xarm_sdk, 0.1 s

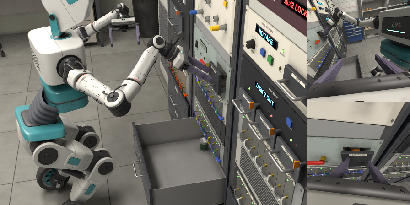R 551 -514 670, 73 -38 -56, -46 -89 0, 74. L 410 61 632, -33 -86 -38, -93 37 -2, 128. Camera -289 -1766 1471, 36 77 -53, 90 -44 -4
right.set_servo_cartesian([551.5, -514.3, 670.3, 179.8, -55.6, -27.1])
right.set_gripper_position(489)
left.set_servo_cartesian([410.0, 61.1, 632.1, -177.1, -67.5, -114.1])
left.set_gripper_position(850)

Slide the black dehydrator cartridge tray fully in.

right.set_servo_cartesian([565.1, -517.8, 670.7, 179.8, -55.9, -27.2])
left.set_servo_cartesian([409.9, 61.1, 632.6, -177.2, -67.6, -114.1])
